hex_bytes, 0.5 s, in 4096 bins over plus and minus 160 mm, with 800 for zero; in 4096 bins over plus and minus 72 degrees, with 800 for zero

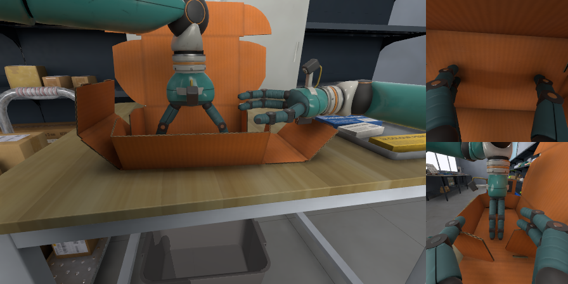R 78 82 394, -99 7 -11, -12 -9 99, 94, tips 0 -66 146, 12 48 147, -12 43 147. L -42 160 383, 0 100 2, -100 1 -9, 126, tips 0 76 145, 12 -74 146, -12 -74 147. Base. Head -6 22. Camera 176, 0 37 93, 100 0 0

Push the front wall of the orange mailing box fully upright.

80483C7FC7FB8027F27EB80092780480079E7F68007577F480080080080080080011E800800800800800800800800800800800800800800
